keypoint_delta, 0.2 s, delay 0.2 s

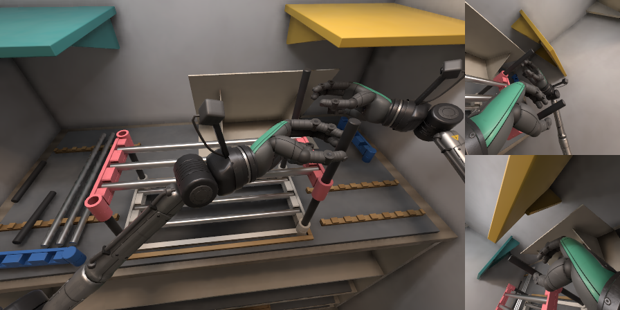R 202 231 428, -99 3 -10, -10 1 99, 28, tips 15 25 124, 24 68 126, 6 68 125, -10 40 66, -21 40 59. L 162 215 246, 97 -2 -24, -24 -3 -97, 27, tips 15 -25 124, 24 -68 126, 6 -68 125, -10 -40 65, -22 -40 58. Base. Head -6 40. Camera 506, 0 69 72, 100 -1 0

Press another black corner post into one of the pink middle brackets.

R500500500499500504500500495t500500500i500500500m500500500r500500500l500500500 L429476501511520523499534533t500500500i500500500m500500501r500500501l501500501
